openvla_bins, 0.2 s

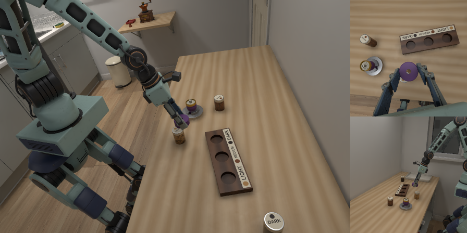R 21 8 788, 51 64 58, 14 60 -79, 54. Base. Camera 630, -20 -77 -61

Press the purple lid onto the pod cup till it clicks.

134 105 155 130 133 132 79 128 128 128
